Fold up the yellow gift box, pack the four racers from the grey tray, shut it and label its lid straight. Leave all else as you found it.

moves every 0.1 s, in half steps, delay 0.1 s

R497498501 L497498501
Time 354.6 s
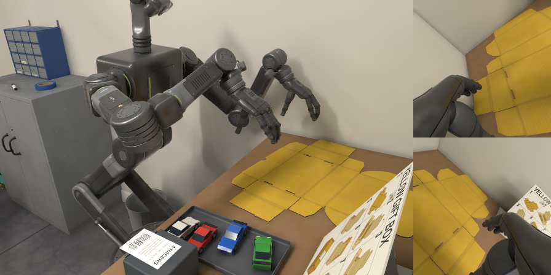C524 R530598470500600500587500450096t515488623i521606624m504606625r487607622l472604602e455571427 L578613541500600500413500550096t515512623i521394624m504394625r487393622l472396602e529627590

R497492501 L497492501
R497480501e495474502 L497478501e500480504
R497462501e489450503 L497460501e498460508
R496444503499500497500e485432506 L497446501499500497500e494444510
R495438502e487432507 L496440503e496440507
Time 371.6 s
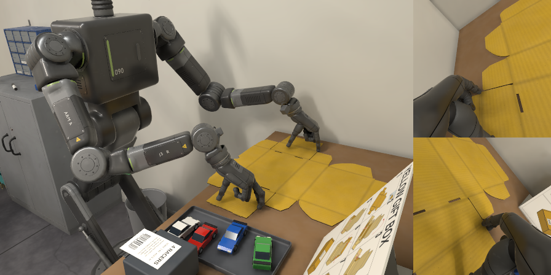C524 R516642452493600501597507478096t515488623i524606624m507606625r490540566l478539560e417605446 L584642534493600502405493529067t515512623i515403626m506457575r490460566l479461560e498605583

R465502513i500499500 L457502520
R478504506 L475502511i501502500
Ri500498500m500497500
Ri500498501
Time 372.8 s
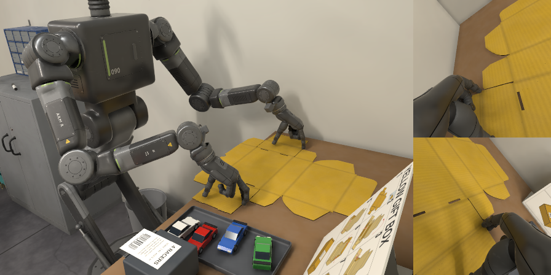C524 R503642459493600502597507479096t515488623i523603624m506605625r490540566l478539560e406606450 L569643543493600502404493528068t515512623i516401625m506457575r490460566l479461560e485607594

Rm500501500 Li500504501
Ri500496501m500502500 Li499496500
Li499489498
Ri500504499 Li500487497
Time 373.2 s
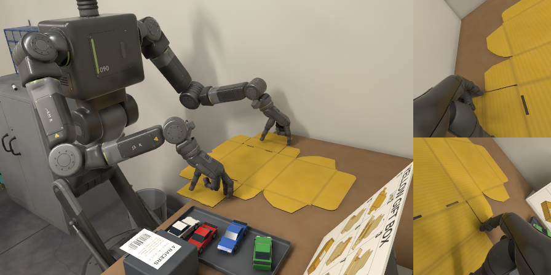C524 R496641465493600502597507479095t515488623i523591628m506605626r490540566l478539560e401606455 L562642549493600502404492528065t515512623i515407627m506457575r490460566l479461560e480607598

Ri500508498 Li501489496
Ri500511498 Li501492497
Ri499510498m500501499 Li501494498
Li500497499
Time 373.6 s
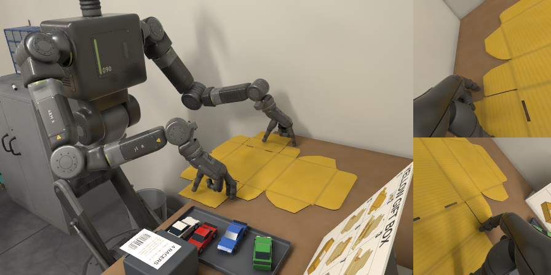C524 R497641464493600502598507479096t515488623i523592627m506606626r490540566l478539560e401606454 L563643548492600502404492528072t515512623i515394623m506457575r490460566l479461560e480607598

Ri500506498 Li500502501
Li500504501
Ri500505499 L499498497i500504501
R499498497500500500500
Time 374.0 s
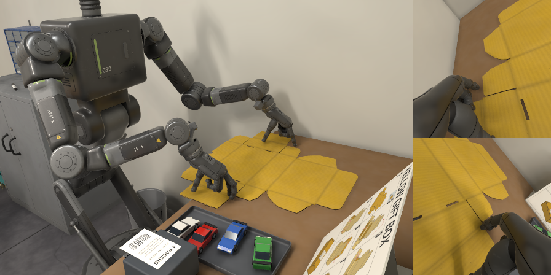C524 R497642464493600502597508479096t515488623i523597626m506607625r490540566l478539560e400606454 L563643548492600502404492528073t515512623i516392623m506457575r490460566l479461560e480607598

R505478491i500503499 L494476503i499502501
R512450479499502502500i499500500 L486448513
R514458476i500502500 L482454520500498500500i500501500
R510494478501502503500i501504499 L481492517i500499500
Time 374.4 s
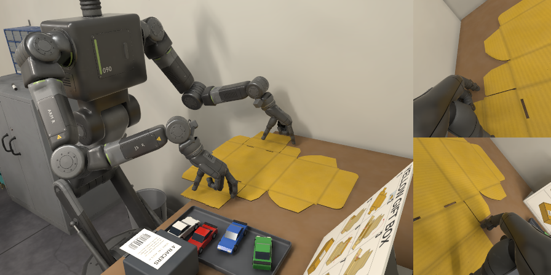C524 R498638462493600502597508479096t515488623i523601625m506607625r490540566l478539560e402605453 L562639549492600502404492528072t515512623i515395624m506457575r490460566l479461560e480607599

R502534488i501504499 L485530510
R501544494 L491542504i500499500
R498536499 L496534500
R497518501
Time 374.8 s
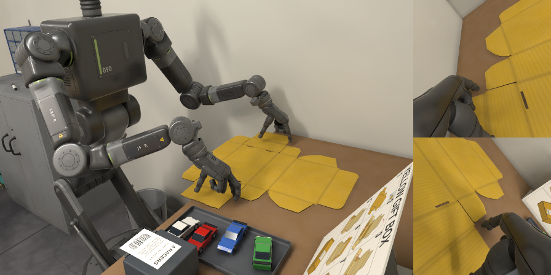C524 R499641460491600502597509478096t515488623i523603625m506607625r490540566l478539560e403605453 L560641552492600502404491527072t515512623i515394623m506457575r490460566l479461560e477608601

L498504499
Rm501501501
hold
L497500496
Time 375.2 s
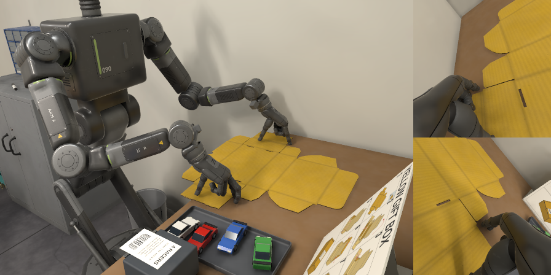C524 R499642460493600502597507478096t515488623i524604625m506606625r490540566l478539560e403605454 L559643552492600502404492527072t515512623i515394623m506457575r490460566l479461560e477608601

R493506505 L494498494
R489504512 L497498489i501501500
R484504521501498503500m501500501 L515498481
R483504523 L529498477502502501500
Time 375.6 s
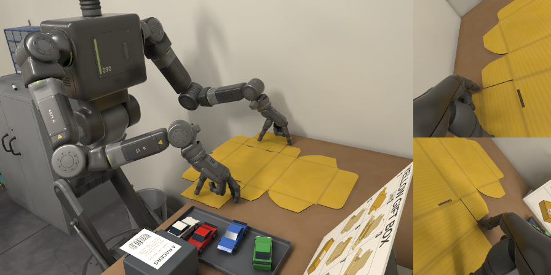C524 R499642460493600501597507478096t515488623i524604625m506608625r490540566l478539560e402606454 L559643551492600502404492527072t515512623i514394623m506457575r490460566l479461560e476608601

Rm502497501 L523498483
Rm502496501
Rm502495501 L501500498
R495504502503498504500m501495501 Li501499500
Rm501494501
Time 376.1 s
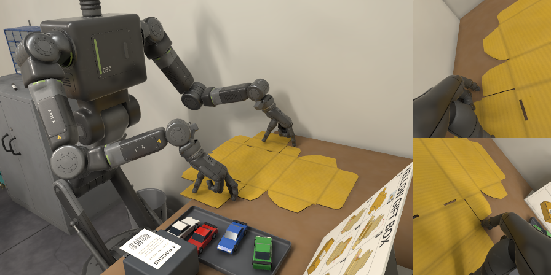C524 R497642463493600501597507478096t515488623i523605625m507609625r490540566l478539560e401607455 L563643548492600503404491527071t515512623i515395624m506457575r490460566l479461560e480607597

Ri500502499
Li501500500
Rm500494502 Li500501500
Ri501503499 Li500502501
R496504500i501504499 Li500504501
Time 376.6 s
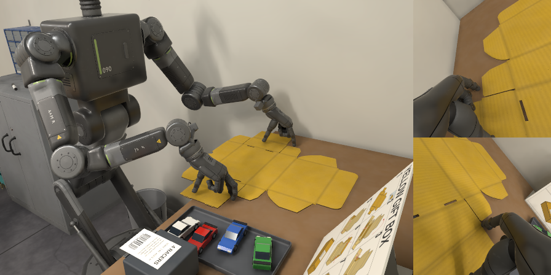C524 R497642463493600502597507479096t515488623i523604625m507607625r490540566l478539560e401606455 L563643548492600503404492527071t515512623i516395624m506457575r490460566l479461560e480607597

Li500505501
Ri500501500m499494501 Li500505501
Li500505501
L496490503i500506502
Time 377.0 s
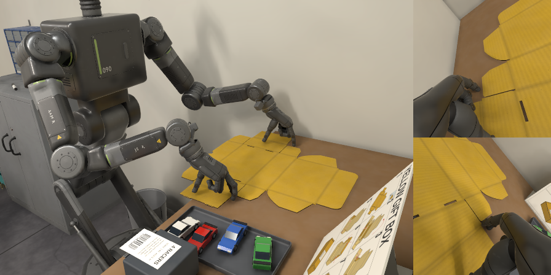C524 R497642463493600502598507479096t515488623i524607624m507607625r490540566l478539560e401606455 L563643548492600503404492528070t515512623i516397624m506457575r490460566l479461560e480607597

L491462511i500507502
Ri500501500 L488446518499498502500
L487468520i500495499
L487512516500498500500i500492498
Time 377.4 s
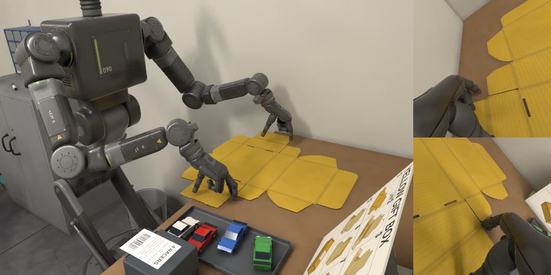C524 R497642464493600502598507479096t515488623i524605624m506606625r490540566l478539560e401606455 L562637550492600502404491527067t515512623i516403626m506457575r490460566l479461560e480607599

L492540507i500492498
L495542502
L498524499
hold
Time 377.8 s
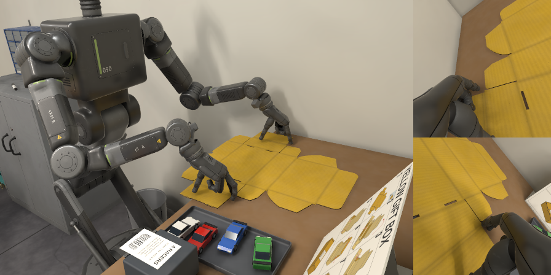C524 R497642464493600502598507479096t515488623i524606624m506606625r490540566l478539560e401606455 L560643552492600502404491526072t515512623i515394624m506457575r490460566l479461560e478608601

L498502499
hold
L498502499
Rm500496501 L492500498
R494506499 L483498493
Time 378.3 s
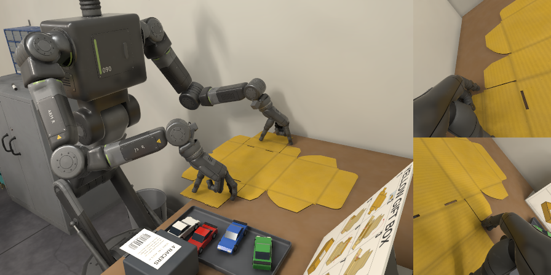C524 R497642464493600502598507479096t515488623i524606624m506606625r490540566l478539560e401606455 L560643552492600502404492526072t515512623i515394624m506457575r490460566l479461560e477608601

L495498484i500501500
R491506500 L519498474501502503500i500502501
L530498475
hold
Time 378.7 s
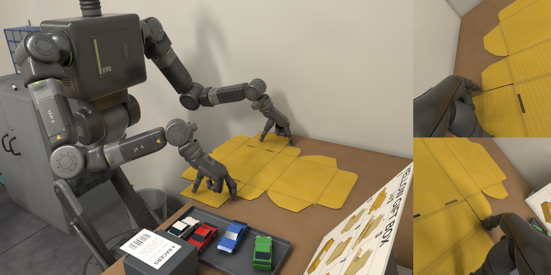C524 R497642464493600502598507479096t515488623i524606624m506606625r490540566l478539560e400607455 L561643549492600502404491527072t515512623i515395624m506457575r490460566l479461560e478608599

hold
L498500499
hold
L497490501i501498500
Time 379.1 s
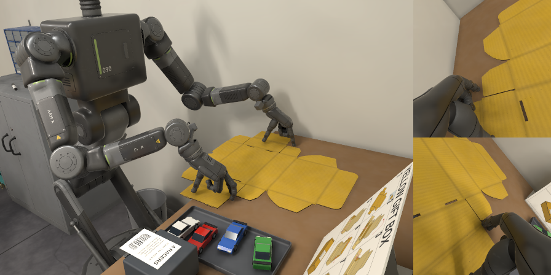C524 R497642464493600502598507479096t515488623i524606624m506606625r490540566l478539560e400607455 L563643548492600502404491527071t515512623i515396624m506457575r490460566l479461560e480607597

L493462508
L490446515
L489468517500498500500
Rm500497501 L488510514
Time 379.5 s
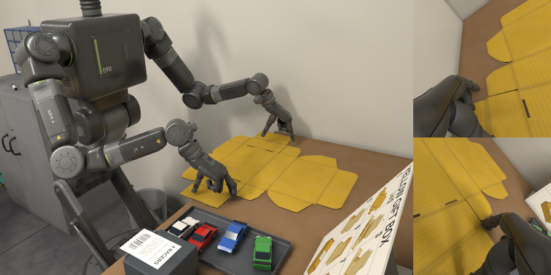C524 R497642464493600502598507479096t515488623i524606624m506606625r490540566l478539560e400607455 L562637550491600502404491527071t515512623i516396624m506457575r490460566l479461560e481607599

L492538507
L495540502
L497526498
hold
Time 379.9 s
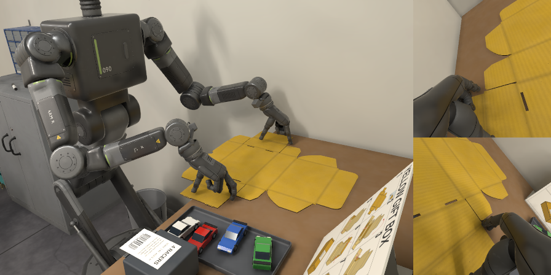C524 R497642464493600502598507479096t515488623i524606624m506606625r490540566l478539560e400607455 L560642551491600502404491526071t515512623i516396624m506457575r490460566l479461560e478608600

Li500498499
hold
hold
L493500496i500497499
Rm500496500 L487498495i500496499
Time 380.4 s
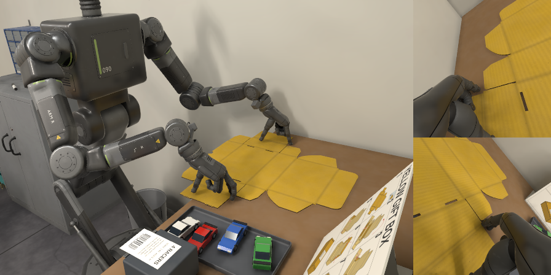C524 R497642464493600502598507479096t515488623i524606624m506607625r490540566l478539560e400607455 L560643551492600502404492526071t515512623i515397624m506457575r490460566l479461560e478608600

L497498485
L520498477500502500500
Rm500496501 L529498477
L519498486500502500500
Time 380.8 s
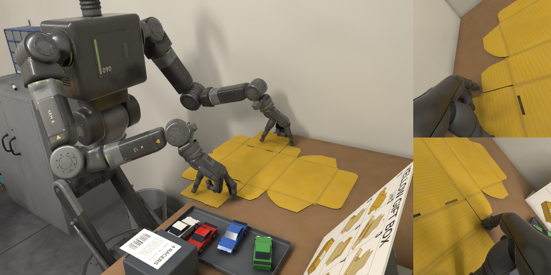C524 R497642464493600502598507479096t515488623i524606624m506606625r490540566l478539560e400607455 L562643549492600502404491527072t515512623i515393623m506457575r490460566l479461560e478608599

L505498496
hold
Rm500497502 Li500501500
hold
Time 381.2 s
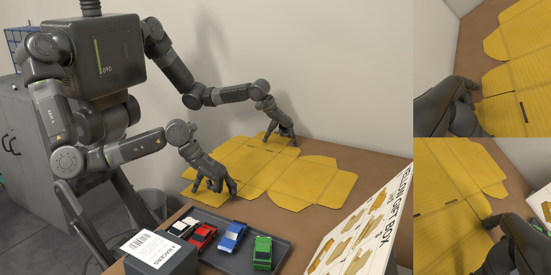C524 R497642464493600502598507479096t515488623i524606624m506606625r490540566l478539560e400607455 L563643548492600502404491527073t515512623i515393623m506457575r490460566l479461560e480607597

hold
L498498499i500501501
Rm499497501
Rm499498501
hold
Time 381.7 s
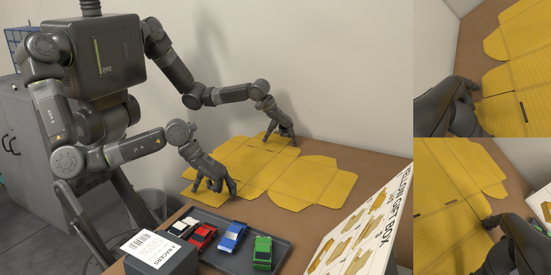C524 R497642464493600502598507479096t515488623i524606624m506606626r490540566l478539560e400607455 L563643548492600502404491527072t515512623i515394623m506457575r490460566l479461560e480607597

Li500501500
L499498497
R496500495t500504501i500493501m500496500 L496490500i500501500
R498476487t500509501i500487501m500491499 L485470510i500501500
R502454480500498500500t500511501i500485501m500488500 L468452517499502497500
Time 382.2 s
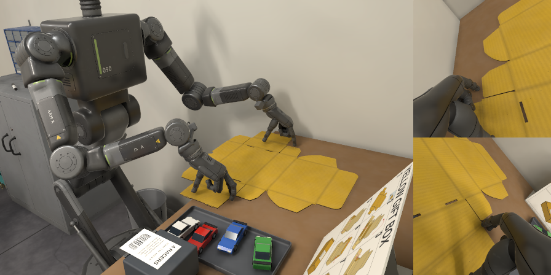C524 R497642464493600502598507479096t515489623i524605625m506606626r490540566l478539560e400607455 L563642548491600502404491527072t515512623i515395623m506457575r490460566l479461560e480607597

R509444480499492490500t500513500i500487500m500488500 L440454505498510492500i500499500
R512458486499482481500t500512500i500488500m500488500 L412470485493520487500
R516476493498476474500t500512500i500488500m500488500 L392488468492530482500
R516490495498474471500t500514500i500488500m500488500 L385498459490532481500
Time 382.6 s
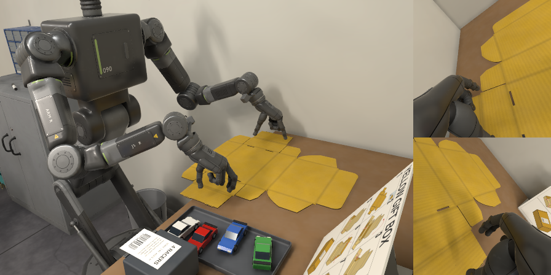C524 R499634460500600501599500486066t515506624i524584625m506588625r490540566l478539560e400605451 L551635548497600500406498535072t515512623i515394623m506457575r490460566l479461560e474609603

R518498496498472471500t500512500i500495500m500488500 L384506454491534479500
R518500496498470471500t500503500i500496500m500495500 L391510458488532480500
R518500496499470470500t500502500m500495500 L422520471488524480500
R518500496499472470500t500499500i500499500m500499500 L453530485487514482500
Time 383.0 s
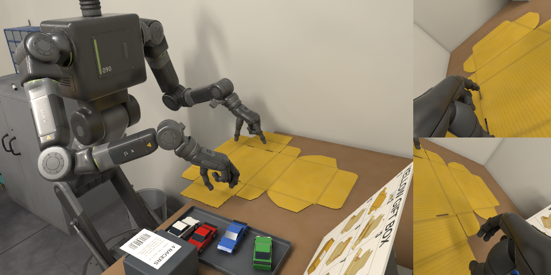C524 R503633460518598501598482505045t515516624i524576625m506577625r490540566l478539560e396604448 L531636540511599493417513554072t515512623i515394623m506457575r490460566l479461560e457612612

R518500496499472470500t500507499i500497499m500496499r500500499l501500499 L480536496487506482500
R520500497498472471500t500502500i500499500m500499500r500500499l501500500 L490534501488502484500
R521502496499470470500t500505500i500497500m500497500l500500499 L496522503492500489500
R521500496499470470500t500499500i500501500m500501500r500500501l500500501
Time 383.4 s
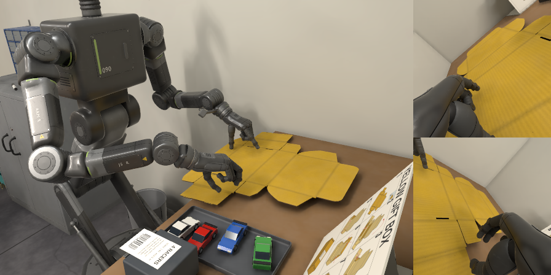C524 R508633460536593505590464523039t515520624i524574625m506574625r490540566l479539559e392602444 L527642539521596485421526556072t515512623i515394623m506457575r490460566l479461560e446612616

R520502493499472470500i500501500l500500501
R520502493498472471500l501500500e510486485
R520502493498472471500
R522500494499472470500
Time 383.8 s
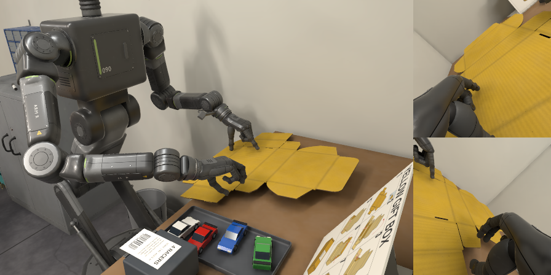C524 R512633458552585511576448540040t515519624i524574625m506575625r490540567l479539560e393598438 L527643539522596484421527555072t515512623i515394623m506457575r490460566l479461560e444612616

R523500497499472470500
R522506498498472471500
R518526501497478476500
R516538504498486483500
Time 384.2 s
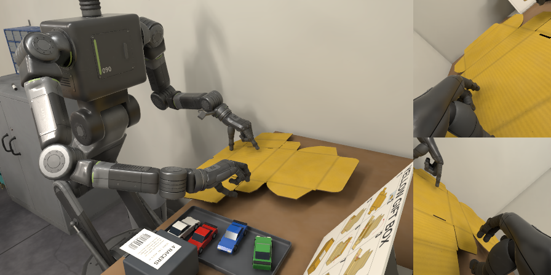C524 R517634458564574521557436552040t515519624i524574625m506575625r490540567l479539560e398602446 L527643539522596484421527555072t515512623i515394623m506457575r490460566l479461560e444612616

R519532515
R525512525499496497500
R528500532 L500500500
R526500528
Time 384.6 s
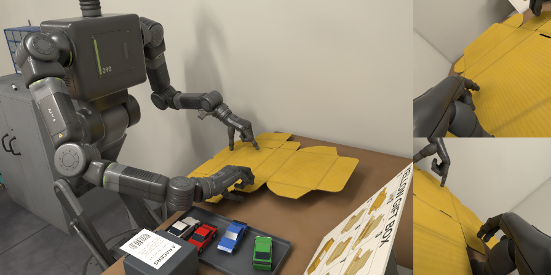C524 R521639461567571524551433555040t515519624i524574625m506575625r490540567l479539560e405603452 L527643539522596484421527555072t515512623i515394623m506457575r490460566l479461560e444612616

R515500518
hold
hold
Rt500500501
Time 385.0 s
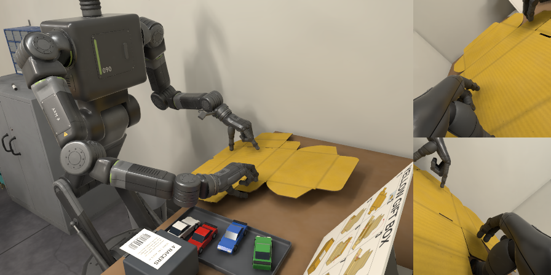C524 R524639465566571524551434555040t515520624i524574625m506575625r490540567l479539560e409603454 L527643539522596484421527555072t515512623i515394623m506457575r490460566l479461560e444612616

hold
R498498499
Rt500499500
L501498498
Rt500498500 L505480496507500508500
L510458490513502518500
L525454475516512520500
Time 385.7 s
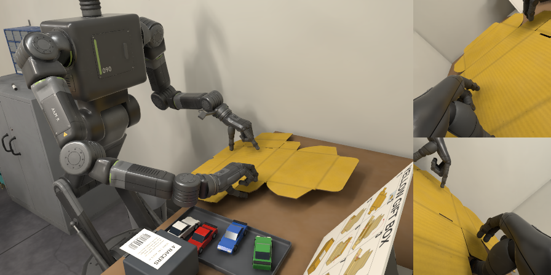C524 R523639465566571524551434555040t515520624i524574625m506575625r490540567l479539560e408603454 L527643539522596484421527555072t515512623i515394623m506457575r490460566l479461560e445612616

L540472461515524518500
L552492451514532512500
L560498446510536510500
L559502443507538508500
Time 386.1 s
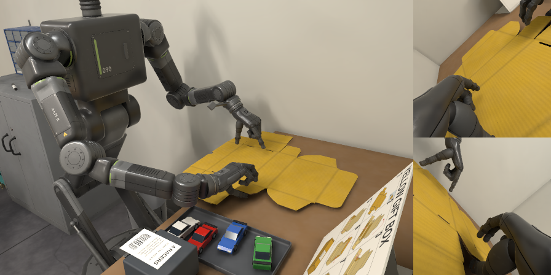C524 R523639465566571524551434555040t515519625i524574625m506575625r490540567l479539560e408603454 L534637533508599494426511567072t515512623i515394624m506457575r490460566l479461560e465610611

L558502445506536506500
Rt499498500 L550510452506532506500
R500498500 L543518460504526505500
R511484513495502509500 L525534475503518504500
